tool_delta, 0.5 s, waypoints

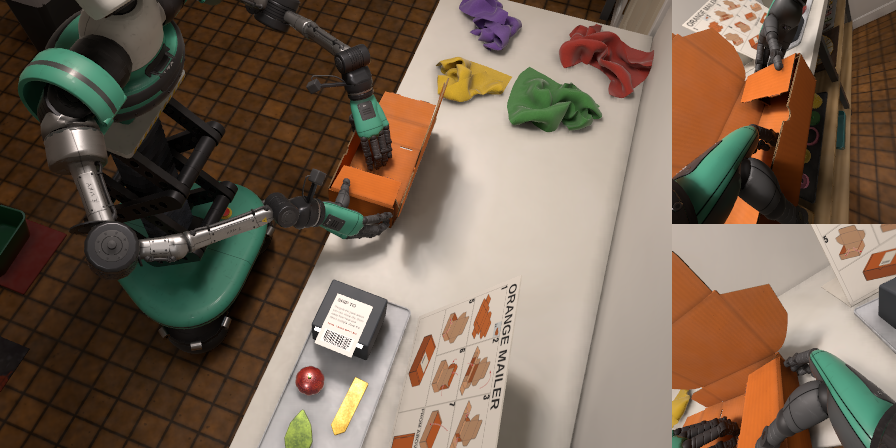R 70 1203 823, 47 44 77, 75 25 -61, 96, tips 18 -15 122, 21 104 125, 4 107 125, -13 107 122, -28 104 102. L 69 1252 1016, 4 100 9, -35 -7 93, 96, tips 15 9 122, 21 -106 124, 5 -108 125, -12 -107 122, -28 -104 102. Base. Camera 2073, 0 84 54, 100 0 0

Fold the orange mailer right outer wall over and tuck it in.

R496496510503499500494t494504501i499487503m500500500r500500500l501499500 L504502516493503503489t498500500i500500501m505507502l500500500 B500500500
